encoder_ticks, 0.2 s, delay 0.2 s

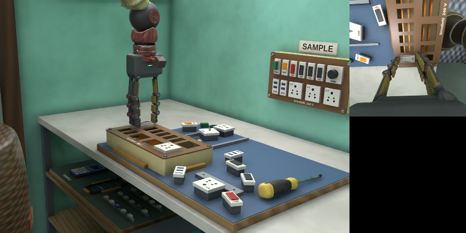R joints -31 12 35 94 0 38 -82, 492 278 92, 0 0 -100, -92 -40 0, 52. Torso joints 217. Camera 304 -818 380, 24 94 -25, 97 -24 2
1696,2189,2447,3115,2048,2484,1111,52,217

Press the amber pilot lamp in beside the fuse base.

1698,2210,2426,3078,2048,2518,1149,55,218
